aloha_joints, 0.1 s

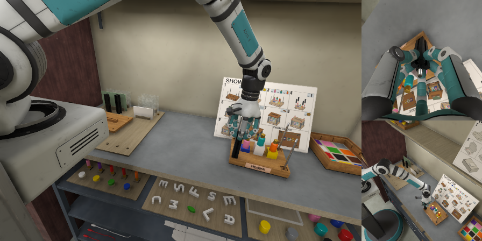R joints 48 49 82 -1 50 -43, 475 -461 143, -3 0 -100, 100 -7 -3, 21, tips 0 -20 147, 17 -6 146, 11 15 147, -11 14 147, -18 -6 146. Torso joints 824. Base. Camera -138 -354 486, 87 19 -46, 25 -97 6
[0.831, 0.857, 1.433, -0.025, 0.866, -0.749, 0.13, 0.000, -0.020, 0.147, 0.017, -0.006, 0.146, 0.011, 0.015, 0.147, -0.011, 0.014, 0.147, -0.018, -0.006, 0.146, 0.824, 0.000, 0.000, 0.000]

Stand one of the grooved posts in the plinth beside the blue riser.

[0.830, 0.860, 1.432, -0.025, 0.865, -0.748, 0.04, 0.000, -0.015, 0.145, 0.012, -0.006, 0.143, 0.010, 0.011, 0.145, -0.010, 0.010, 0.146, -0.012, -0.006, 0.144, 0.824, 0.000, 0.000, 0.000]
